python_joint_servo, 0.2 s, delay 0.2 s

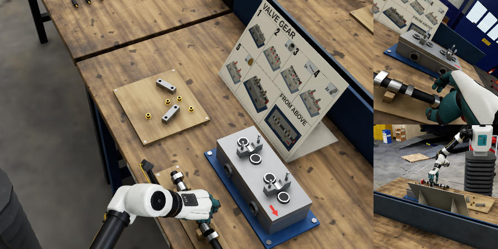R joints -10 47 113 12 -63 57, 437 -454 55, 17 0 -99, 83 -54 14, 44, tips 15 17 124, 24 76 125, 6 77 125, -10 40 66, -21 39 60. Torso joints 401. Base. Camera -86 -862 1197, 49 42 -76, 65 -76 0
arm.servo_j([-0.176, 0.813, 1.969, 0.215, -1.099, 1.002])
arm.gripper.move(0.044)
arm.move_thumb(0.015, 0.017, 0.124)
arm.move_index(0.024, 0.076, 0.125)
arm.move_middle(0.006, 0.077, 0.125)
arm.move_ring(-0.010, 0.040, 0.066)
arm.move_little(-0.021, 0.039, 0.060)
torso.move(0.401)
base.move(0.000, 0.000, 0.000)

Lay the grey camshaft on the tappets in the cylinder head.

arm.servo_j([-0.156, 0.752, 1.921, 0.184, -1.073, 0.956])
arm.gripper.move(0.045)
arm.move_ring(-0.009, 0.040, 0.066)
arm.move_little(-0.021, 0.039, 0.059)
